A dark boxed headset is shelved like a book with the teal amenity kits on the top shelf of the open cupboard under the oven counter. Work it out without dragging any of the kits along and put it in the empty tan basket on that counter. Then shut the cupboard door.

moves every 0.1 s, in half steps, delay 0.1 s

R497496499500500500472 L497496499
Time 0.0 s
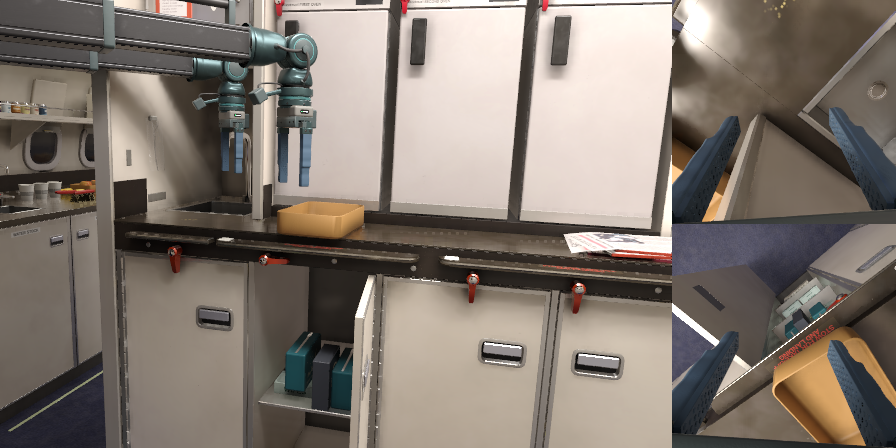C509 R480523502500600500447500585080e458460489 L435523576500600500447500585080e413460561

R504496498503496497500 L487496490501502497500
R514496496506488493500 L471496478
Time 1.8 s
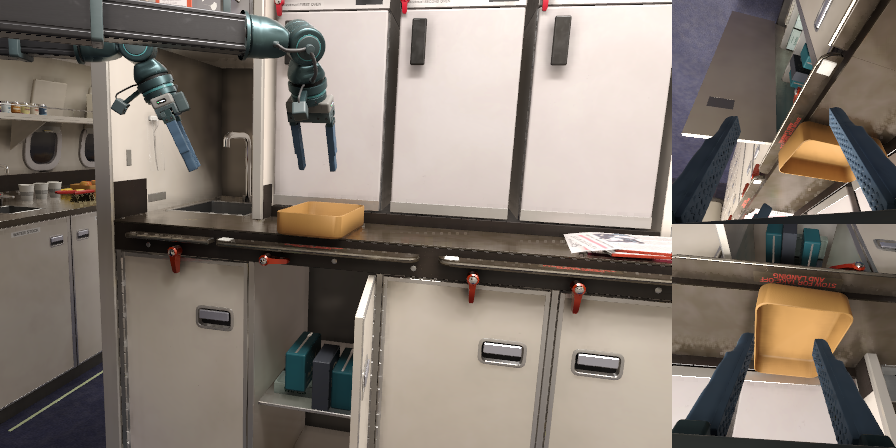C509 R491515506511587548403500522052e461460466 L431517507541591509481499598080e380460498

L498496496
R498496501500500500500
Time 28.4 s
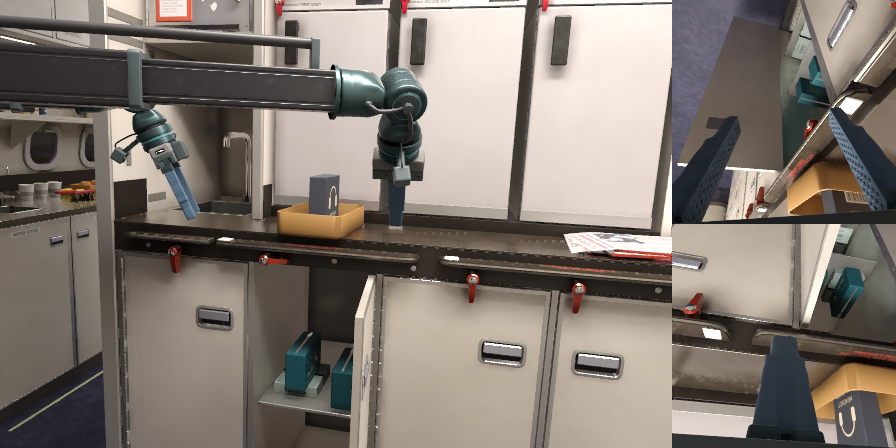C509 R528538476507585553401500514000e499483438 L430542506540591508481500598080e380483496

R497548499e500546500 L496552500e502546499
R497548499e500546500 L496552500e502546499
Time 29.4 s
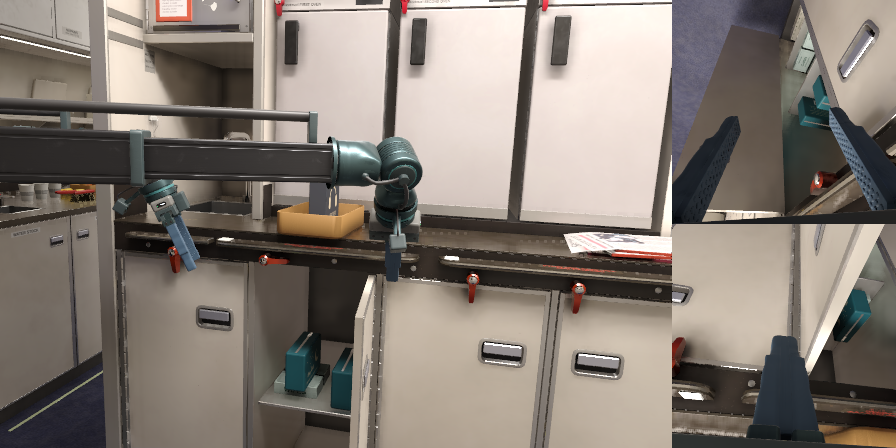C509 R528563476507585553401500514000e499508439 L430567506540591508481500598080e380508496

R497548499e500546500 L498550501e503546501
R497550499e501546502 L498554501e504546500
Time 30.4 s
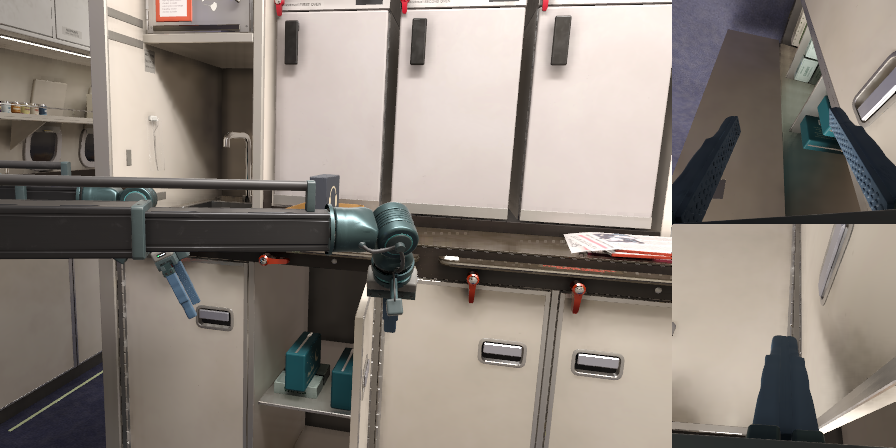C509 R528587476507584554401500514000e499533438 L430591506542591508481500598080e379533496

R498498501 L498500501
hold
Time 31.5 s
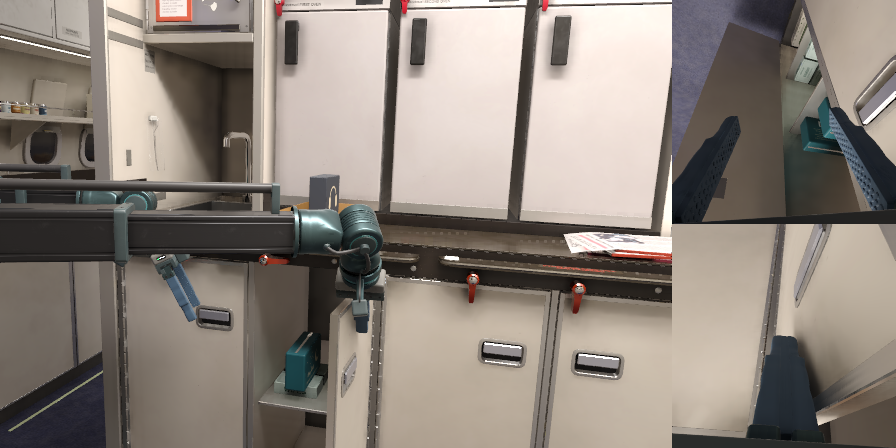C509 R513587478508584554401500515000e486535439 L430592506541591508481500598080e379535496

R420496543500504500500
R424492552502504499500
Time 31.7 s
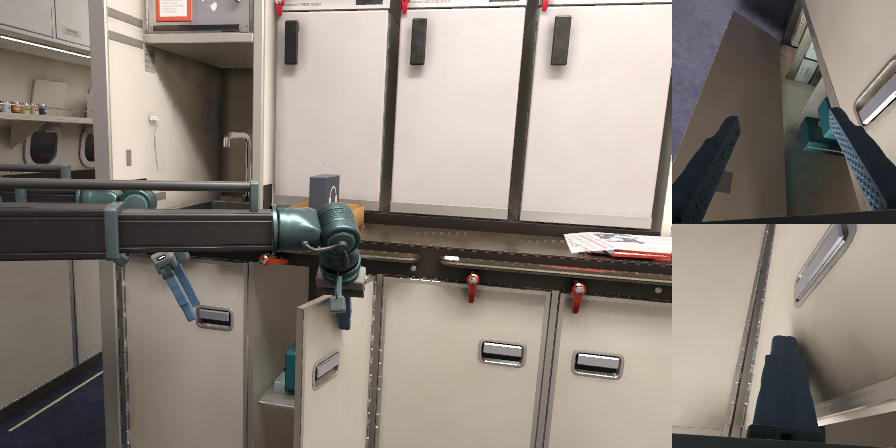C509 R505587482509584554401500516000e477535442 L430592506541591508481500598080e379535496

R429488563506504499500
R440480574513502499500
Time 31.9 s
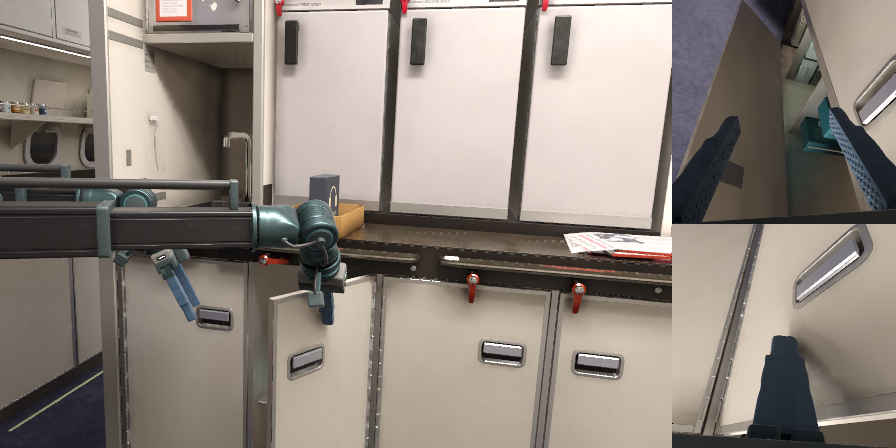C509 R498587488510583555402500518000e469535446 L430592506541591508481500598080e379535496

R449474579518502497500
R460470580520504496500
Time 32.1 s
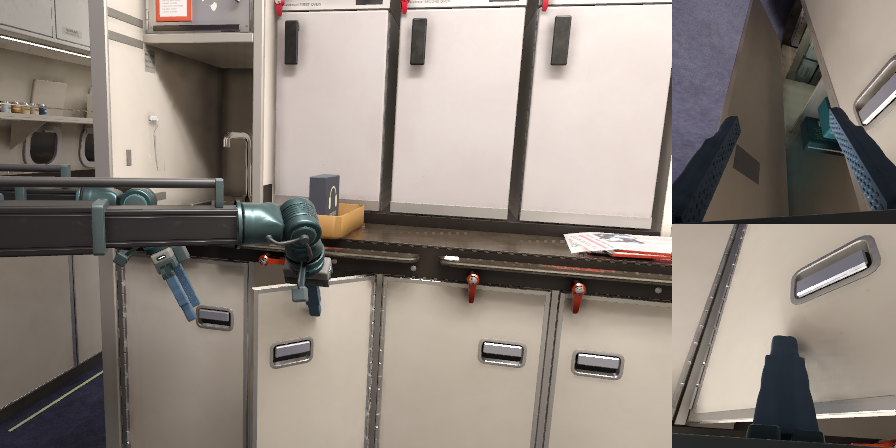C509 R492585496511580559402500519000e462535450 L430592506541591508481500598080e379535496

R471470580520504496500
R483472573515502496500
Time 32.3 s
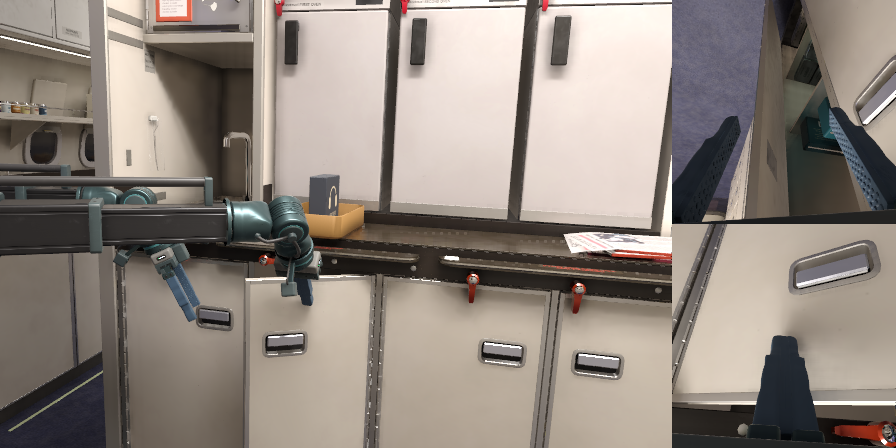C509 R488582504513576564402500520000e457535455 L430592506541591508481500598080e379535496

R491478565512502497500
R497484554508502499500
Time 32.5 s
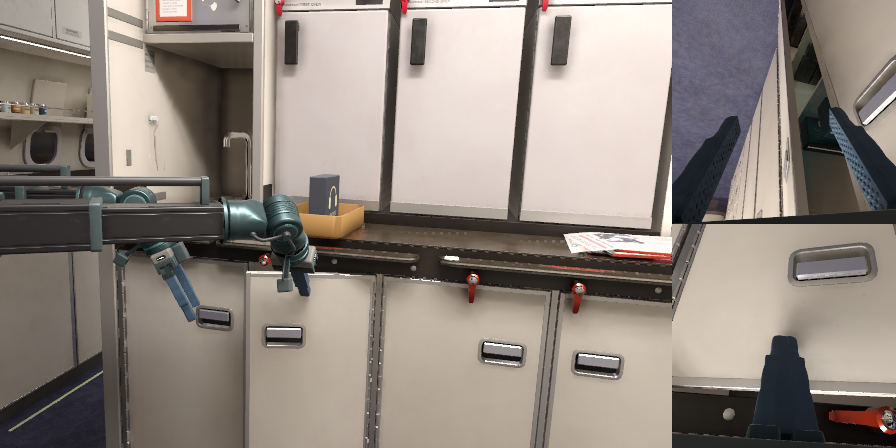C509 R487580512515572568402500521000e455535459 L430592506542591508481500598080e379535496

R500490546
R502494536
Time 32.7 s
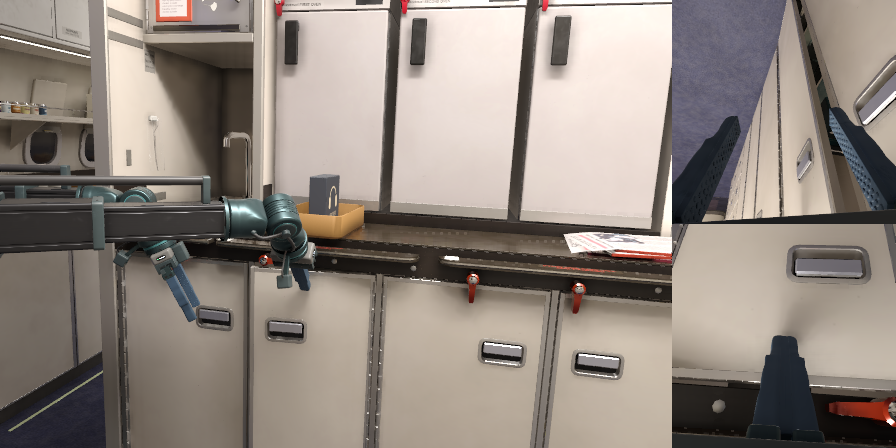C509 R487579517515571569402500522000e454535463 L430592506542591508481500598080e379535496

R503496527
R502496514
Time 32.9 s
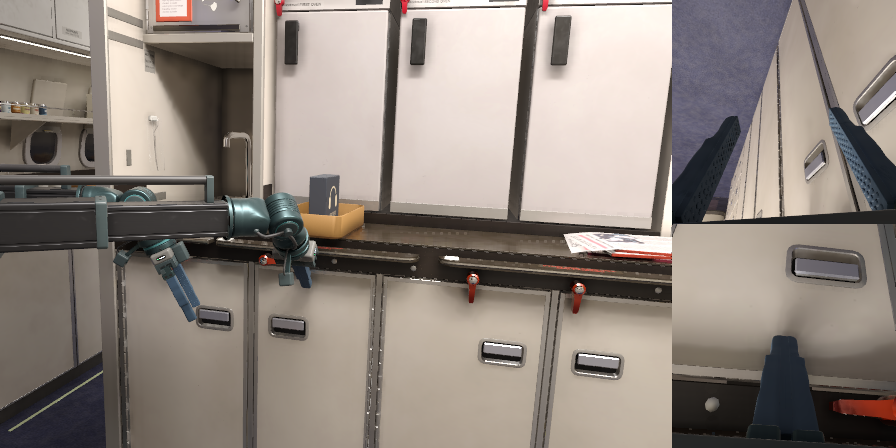C509 R487579521515570569402500522000e455535467 L430592506542591508481500598080e379535496

hold
hold
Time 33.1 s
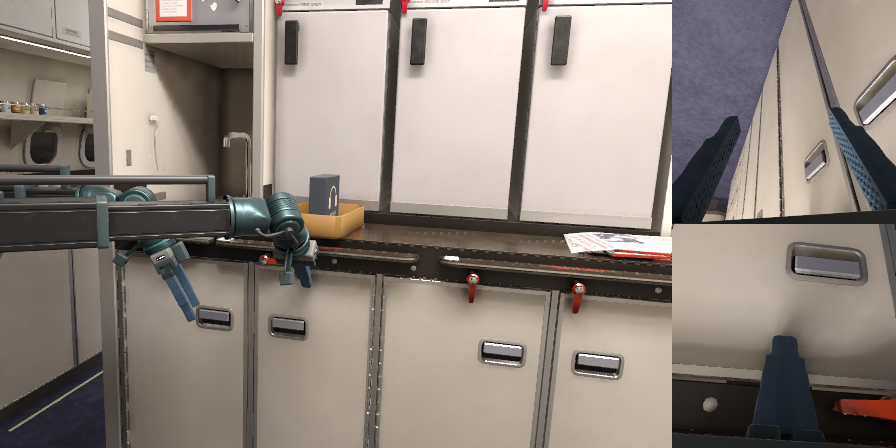C509 R487579521515571569402500522000e455535468 L430592506542591508481500598080e379535496

hold
R496508485492500501540
R490522461484500503540
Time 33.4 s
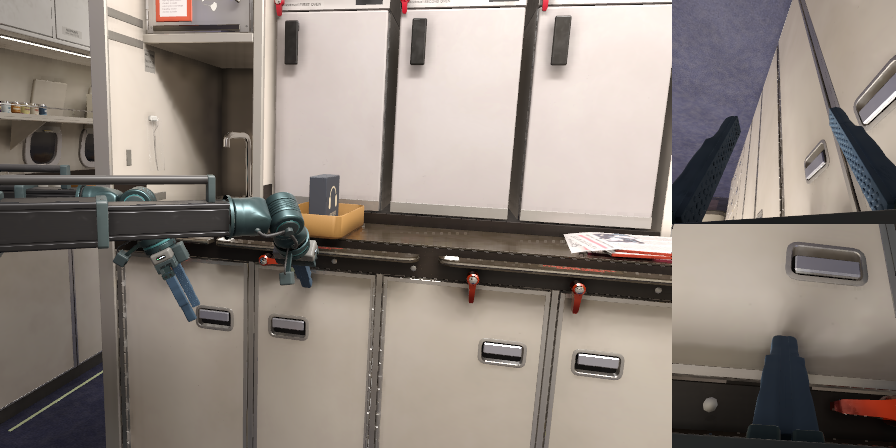C509 R487579521515571569402500522000e455535468 L430592506542591508481500598080e379535496

R484530437476500506540
R481532425473500507540
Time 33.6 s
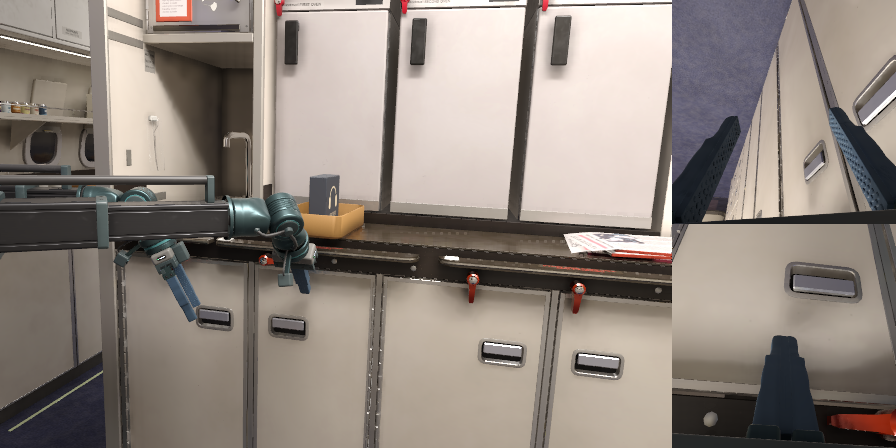C509 R486583517514576564402500521000e455535467 L430592506542591508481500598080e379535496

R483530429474500505540
R484524444477500503540
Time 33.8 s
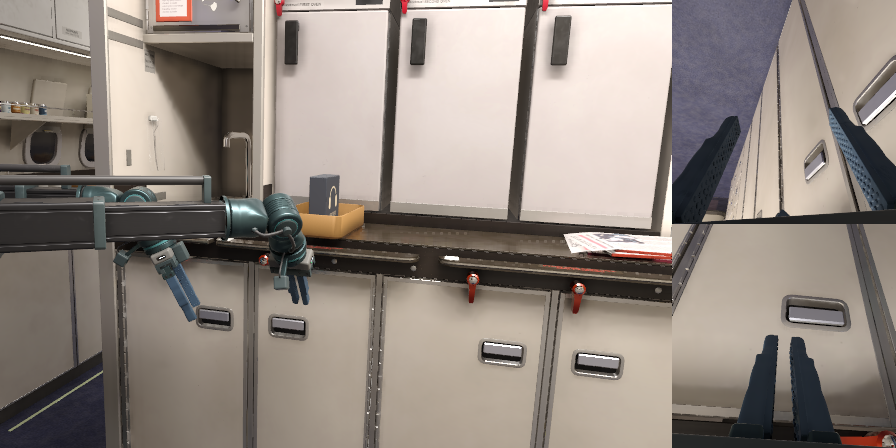C509 R485586508512582556402500522018e454535464 L430592506542591508481500598080e379535496

R489512465488500503540
R496502486494500502540
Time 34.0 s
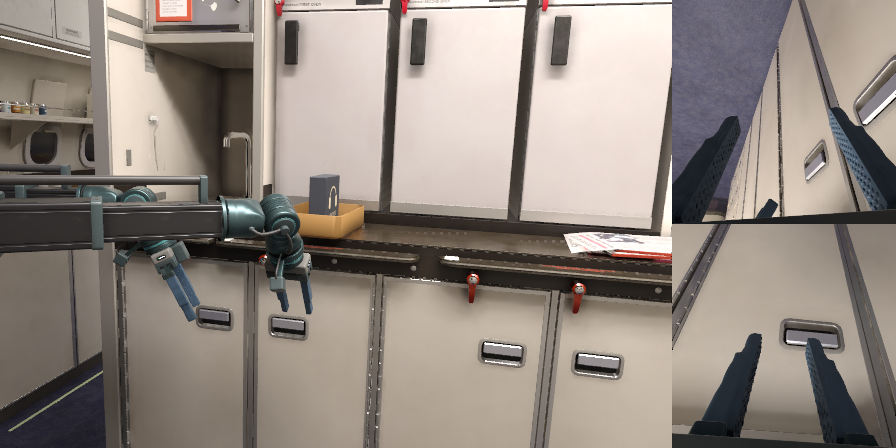C509 R483589503511586550402500522046e453535462 L430592506541591508481500598080e379535496

R499498498
hold
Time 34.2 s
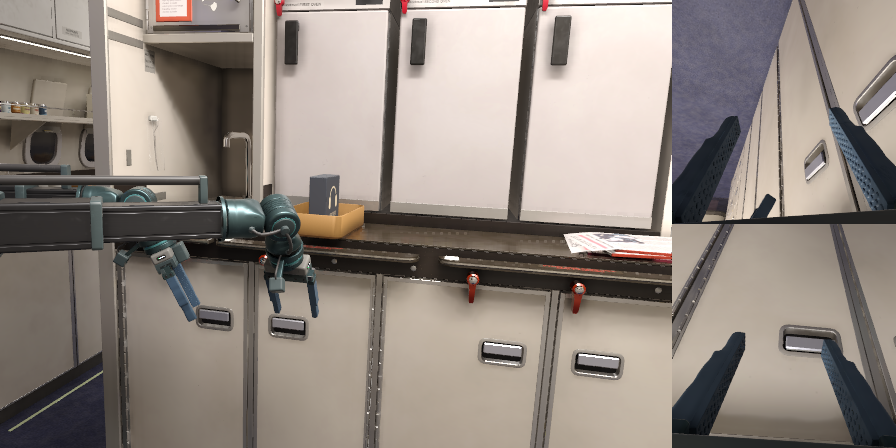C509 R483589502511586549402500522075e453535462 L430592506541591508481500598080e379535496

hold
hold
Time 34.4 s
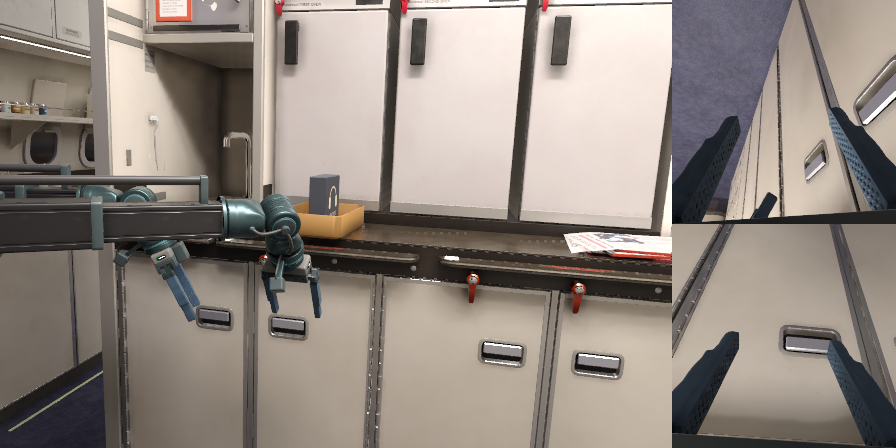C509 R483589502511587549402500522079e453535462 L430592506541591508481500598080e379535496

hold
hold
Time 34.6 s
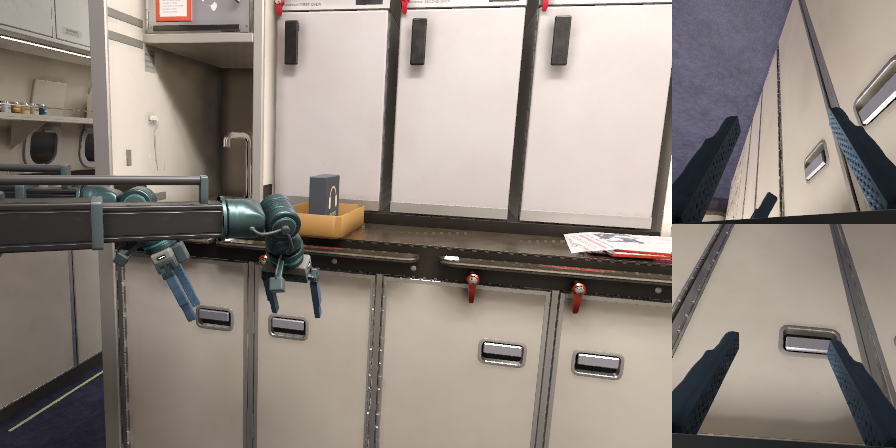C509 R483589502511587549402500522079e453535462 L430592506541591508481500598080e379535496

hold
hold
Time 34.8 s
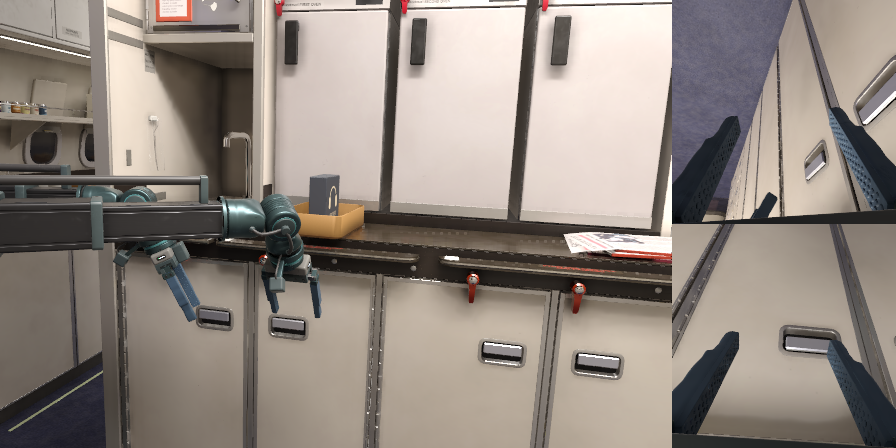C509 R483589502511587549402500522079e453535462 L430592506541591508481500598080e379535496

hold
hold
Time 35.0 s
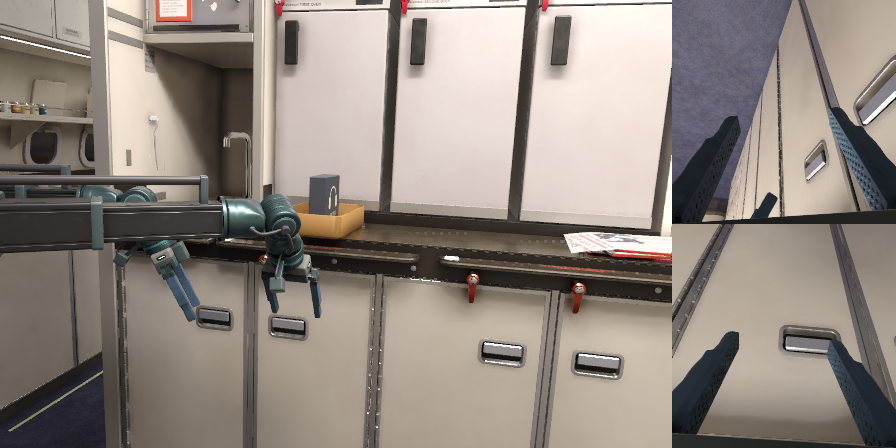C509 R483589502511587549402500522079e453535462 L430592506541591508481500598080e379535496

done
